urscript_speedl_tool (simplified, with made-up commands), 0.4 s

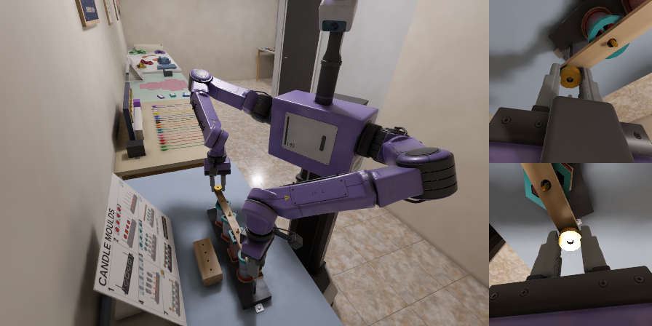R -87 574 752, 0 100 1, -99 0 -15, 29. L 49 573 407, 0 100 0, 48 1 88, 29. Base. Camera 718, 1 52 85, 100 -3 0

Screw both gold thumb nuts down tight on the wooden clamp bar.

right: speedl(in_tool([0.001, 0.000, 0.000, 0.01, 0.00, 1.96]), a=5)
right: rq_move(255)
left: speedl(in_tool([-0.001, -0.001, 0.000, 0.00, 0.01, 1.96]), a=5)
left: rq_move(255)
set_base([0.000, 0.000, 0.000])
